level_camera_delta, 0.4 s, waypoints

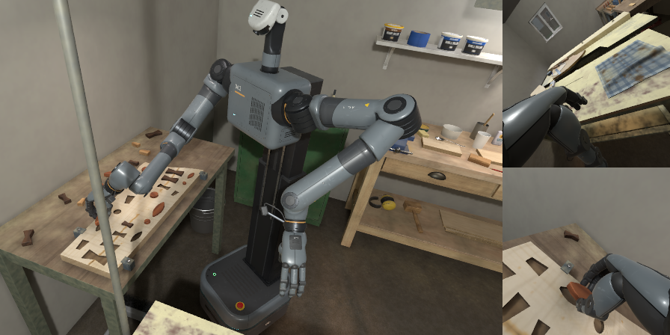R -460 815 860, 0 100 1, -98 0 18, 21, tips 17 28 123, 25 66 125, 6 65 125, -13 42 56. L 174 741 595, 0 100 0, -4 0 100, 96, tips 17 13 122, 29 -106 123, 6 -107 125, -18 -107 121. Base. Camera 1725, 6 54 84, 99 -11 0

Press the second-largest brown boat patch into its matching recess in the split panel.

R498513494499501500485t501511497i500494499m500493498r500500500 L500500501 B500500500
